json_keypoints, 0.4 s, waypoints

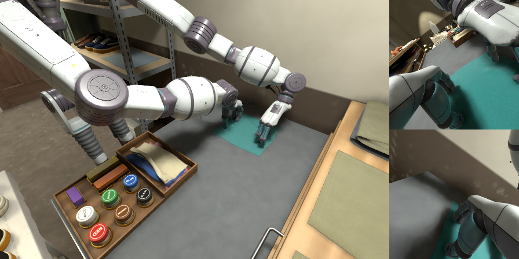R 570 335 20, 0 1 -100, 20 98 1, 64, tips 21 16 152, 30 100 154, 6 100 154. L 751 308 20, 1 -1 -100, 18 98 -1, 64, tips 21 -16 153, 30 -100 155, 6 -100 154. Base. Camera 804 -412 606, -39 66 -64, 87 50 -2
{"right": {"points": [570.4, 333.2, 139.8, 561.9, 293.5, 19.4, 578.4, 375.6, 20.3], "thumb": [21.0, 15.6, 152.5], "index": [30.0, 99.8, 154.4], "middle": [5.9, 99.8, 154.1]}, "left": {"points": [749.3, 308.7, 140.1, 758.3, 348.9, 19.9, 743.0, 266.7, 20.3], "thumb": [21.0, -16.0, 153.0], "index": [29.8, -99.7, 154.6], "middle": [5.6, -100.2, 153.9]}, "base": [0.0, 0.0, 0.000]}

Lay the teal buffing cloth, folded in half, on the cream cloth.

{"right": {"points": [570.3, 329.0, 136.0, 563.5, 299.4, 15.8, 575.6, 360.2, 16.2], "thumb": [21.2, 27.7, 153.5], "index": [29.9, 87.4, 154.4], "middle": [5.8, 87.4, 154.3]}, "left": {"points": [748.4, 306.5, 136.1, 755.3, 335.5, 15.7, 743.9, 273.9, 16.5], "thumb": [21.1, -28.1, 153.0], "index": [29.8, -87.5, 154.6], "middle": [5.6, -89.1, 154.7]}, "base": [0.1, 0.1, 0.000]}
